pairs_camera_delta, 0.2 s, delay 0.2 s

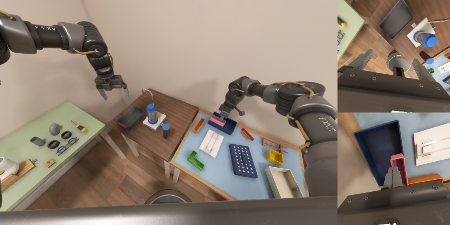R 376 45 803, -1 66 75, -60 60 -53, 1. L -281 -83 608, 0 66 75, 100 -3 2, 110. Base. Camera 713, 0 -66 -75

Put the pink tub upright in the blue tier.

R: position x=+0 y=+21 z=+25 rotation rx=+0.0 ry=+0.0 rz=+0.0 grip=-1 | L: position x=+0 y=+0 z=+0 | base forward=+0 left=+0 turn_left=+0.0
